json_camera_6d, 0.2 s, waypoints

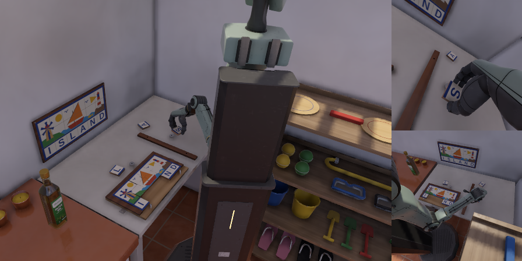R -100 -9 1807, -7 80 60, -70 -46 54, 51, tips 19 20 149, 30 90 150, 8 90 150, -14 52 67. Base. Camera 1145, 8 -80 -59
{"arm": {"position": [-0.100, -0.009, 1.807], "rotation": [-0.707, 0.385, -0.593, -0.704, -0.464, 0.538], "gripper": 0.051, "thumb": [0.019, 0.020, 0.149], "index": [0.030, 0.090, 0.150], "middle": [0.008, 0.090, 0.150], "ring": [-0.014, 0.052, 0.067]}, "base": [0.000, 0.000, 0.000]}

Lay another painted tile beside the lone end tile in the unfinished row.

{"arm": {"position": [-0.113, 0.025, 1.761], "rotation": [-0.515, 0.471, -0.716, -0.854, -0.356, 0.379], "gripper": 0.036, "thumb": [0.021, 0.033, 0.147], "index": [0.030, 0.084, 0.149], "middle": [0.008, 0.084, 0.148], "ring": [-0.014, 0.052, 0.067]}, "base": [0.000, 0.000, 0.000]}
